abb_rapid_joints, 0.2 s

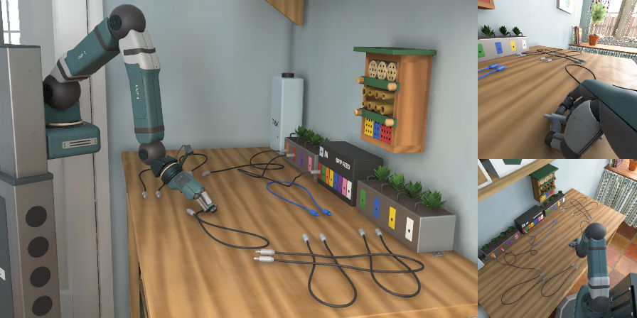R joints 75 48 126 -47 50, 230 -508 -3, 55 -28 -79, -39 -92 6, 2, tips 17 34 105, 18 59 108, 6 44 67. Torso joints 649. Base. Camera -735 -1617 479, 67 71 -22, 73 -69 2
MoveAbsJ [75.3,47.5,125.9,-47.0,49.7], vmax, fine, tool0;
g_MoveTo 1.7;
Set_thumb [17.4,34.4,105.1];
Set_index [18.3,58.7,107.7];
Set_middle [6.4,43.5,67.1];
Set_torso [648.7];
Set_base [0.0,0.0,0.0];

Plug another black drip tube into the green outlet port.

MoveAbsJ [75.1,52.7,126.6,-60.5,60.0], vmax, fine, tool0;
g_MoveTo 0.6;
Set_thumb [18.2,33.9,105.3];
Set_index [18.5,56.4,106.4];
Set_middle [6.3,43.6,67.0];
